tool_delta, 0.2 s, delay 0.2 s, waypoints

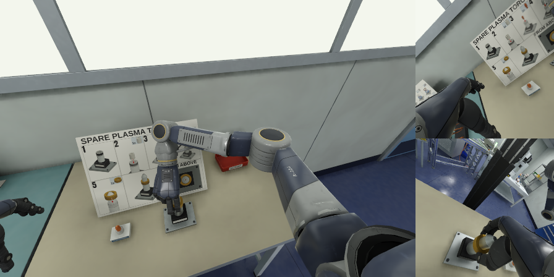R -105 510 298, -1 100 -1, 8 -1 -100, 35, tips 15 22 124, 24 72 125, 6 71 125, -10 43 55, -22 43 51. L -414 403 155, 0 100 0, 27 0 -96, 96, tips 15 12 123, 21 -106 124, 4 -106 125, -13 -107 122, -28 -104 102. Base. Camera 615, 0 63 78, 100 0 0

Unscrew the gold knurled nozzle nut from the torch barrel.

R502500500500500527507t500496500i500504500m500504500r500500500l500500500 L500500500500500500500 B500500500
